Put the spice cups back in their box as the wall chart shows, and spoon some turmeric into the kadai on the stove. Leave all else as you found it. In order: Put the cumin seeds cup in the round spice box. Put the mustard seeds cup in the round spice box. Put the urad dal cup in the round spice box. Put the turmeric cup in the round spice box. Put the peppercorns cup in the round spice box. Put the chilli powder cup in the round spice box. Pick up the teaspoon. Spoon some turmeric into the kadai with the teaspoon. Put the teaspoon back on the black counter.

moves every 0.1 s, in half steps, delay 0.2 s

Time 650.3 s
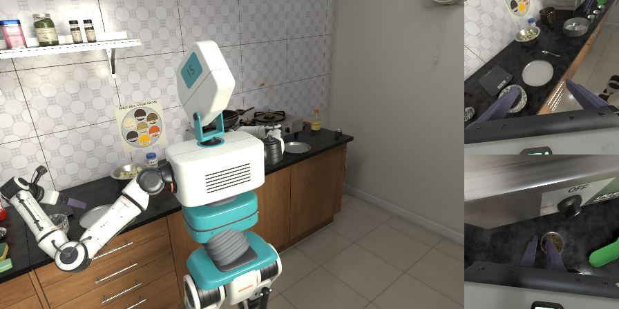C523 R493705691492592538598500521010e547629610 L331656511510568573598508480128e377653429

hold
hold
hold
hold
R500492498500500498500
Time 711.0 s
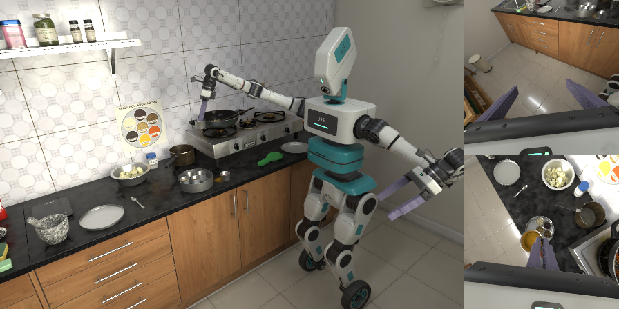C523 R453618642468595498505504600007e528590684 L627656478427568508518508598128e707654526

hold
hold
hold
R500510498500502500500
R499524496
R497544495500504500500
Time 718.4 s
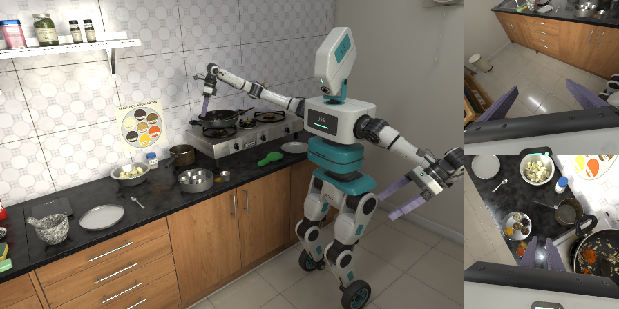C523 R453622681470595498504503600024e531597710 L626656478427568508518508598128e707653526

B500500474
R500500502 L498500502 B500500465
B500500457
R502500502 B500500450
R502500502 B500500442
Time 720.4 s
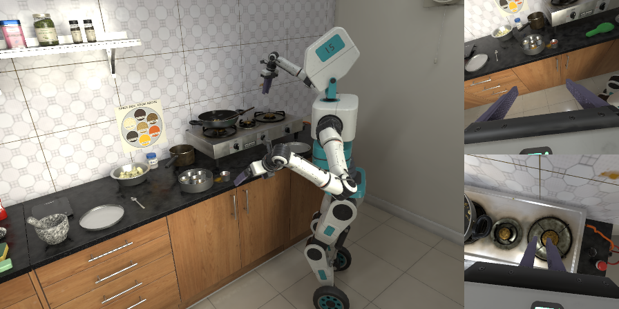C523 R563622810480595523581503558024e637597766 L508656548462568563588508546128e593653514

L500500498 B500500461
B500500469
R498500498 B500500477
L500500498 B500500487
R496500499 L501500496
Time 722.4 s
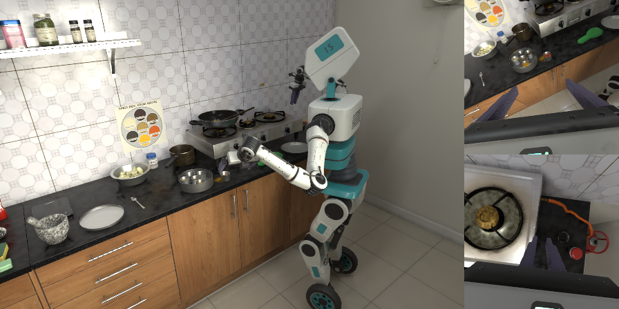C523 R612656833483596523581501558024e676614767 L496656571472568568595508531128e576653522

R550588533500488498500
R549586532500488498500
R543574529500488500500
R536560524500492500500
R525542515500494498500
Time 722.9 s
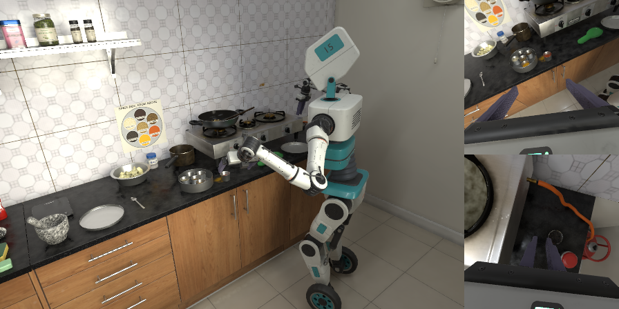C523 R626680842481596520574500567024e681620766 L496656571472568568595508531128e576653522

R516526509
R507512506502498500500
hold
hold
R500500500
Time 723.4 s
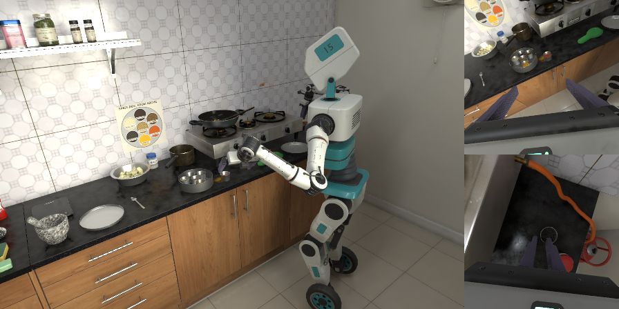C523 R631688845480596520571500571024e681622766 L496656571472568568595508531128e576653522

R500502500
R498508502
R495518503
R491536506
R488552510
R487558512
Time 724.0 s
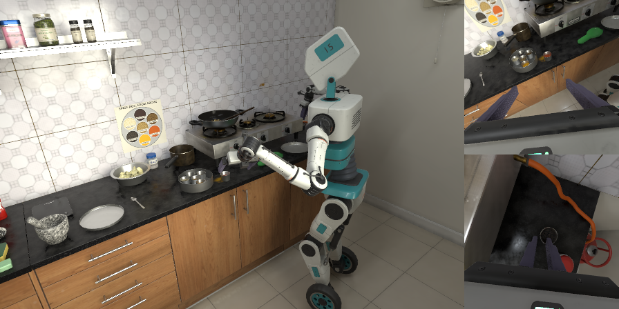C523 R630691845481596520571500570024e679623766 L496656571472568568595508531128e576653522

R490554510
R492540509
R495524505
R497510504
hold
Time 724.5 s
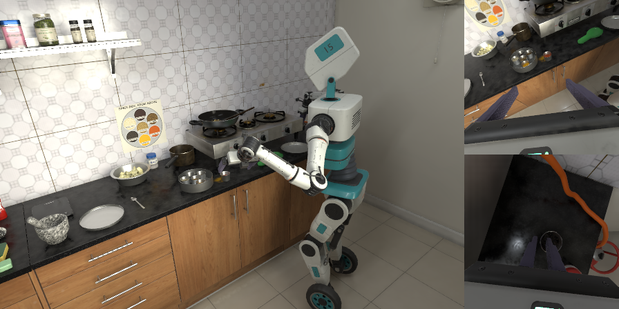C523 R627704848481596520571500571024e672628768 L496656571472568568595508531128e576653522

R500500500
R500500500500500500477
hold
hold
hold
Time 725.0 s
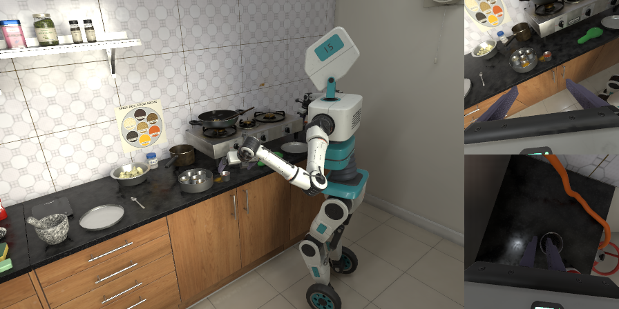C523 R627705848481596520571500571024e672628768 L496656571472568568595508531128e576653522

hold
hold
hold
hold
hold
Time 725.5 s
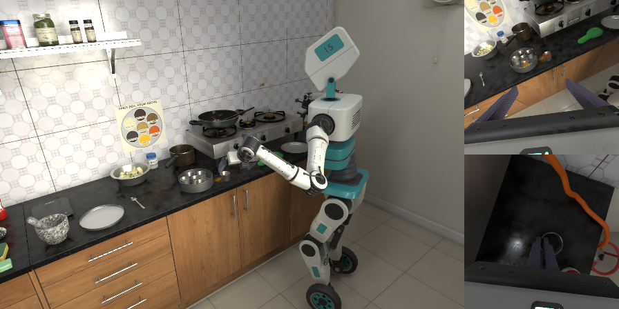C523 R627705848481596520571499571006e672628768 L496656571472568568595508531128e576653522

R500492498498500498500
R502478498
R502454500501500494500e504474501
R500430500504500493500
R493410496
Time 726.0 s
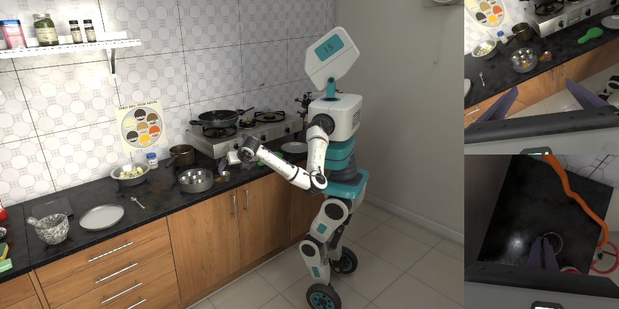C523 R627702848482596520571498571006e672625768 L496656571472568568595508531128e576653522

R487400493
R472400486
R455404479500496500500
R444408474500494500500
R441412470498494500500
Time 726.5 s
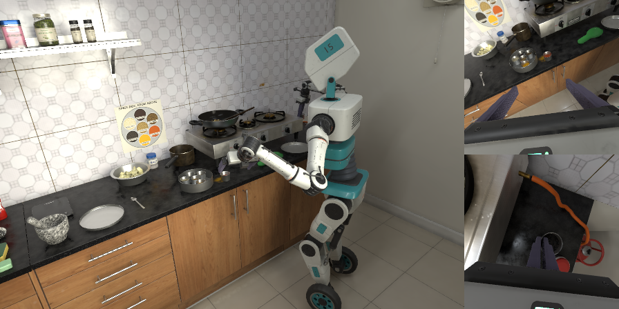C523 R623677846485596521570496571006e672617768 L496656571472568568595508531128e576653522

R442414464498492500500
R445414458500490500500
R448416453500488500500
R449416449500486500500
R452418443500484500500
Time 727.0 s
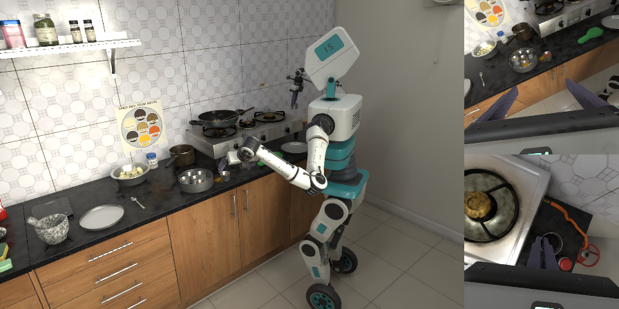C523 R608652836483597520565496576006e665608768 L496656571472568568595508531128e576653522

R455418440500482500500e481460492
R459420439500480500500
R459422439498480500500
R465432444498482500500
R471444451500486500500
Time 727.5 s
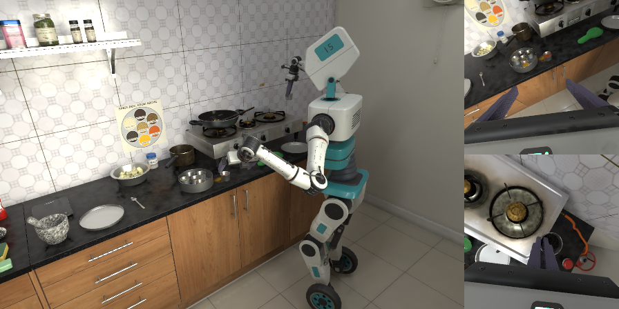C523 R595630820480596517551495586006e659599765 L496656571472568568595508531128e576653522

R480462467500490500500
R489476482500492500500
R494490491
hold
R500500500
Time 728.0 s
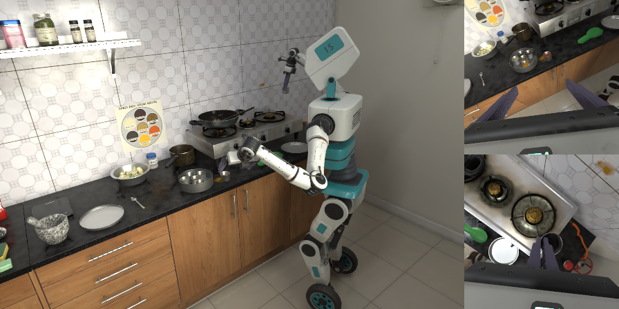C523 R590619811479597515542495591006e655594764 L496656571472568568595508531128e576653522

hold
hold
B500500502
B500500507
B500500515
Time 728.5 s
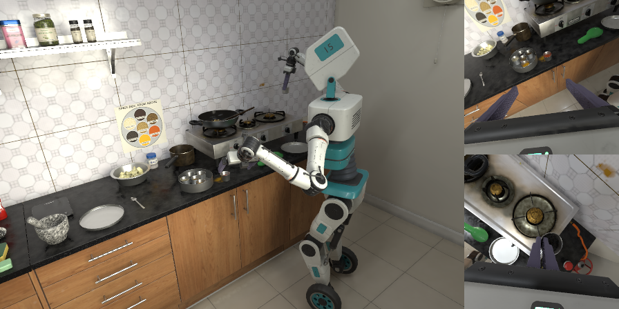C523 R589619811478597515542495591006e655594764 L496656571472568568595508531128e576653522

B500500523
L500500498 B500500530
R498500500 B500500537
L500500498 B500500545
R498500498 B500500552
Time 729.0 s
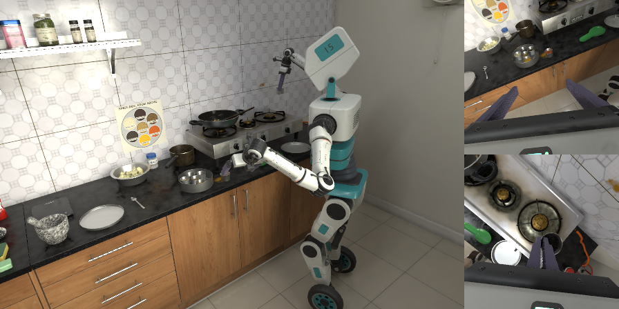C523 R575619806477597513534495594006e643594765 L501656560467568566592508538128e587653517

R498498498 L500500498 B500500557
B500500562
B500500567
B500500572
B500500576
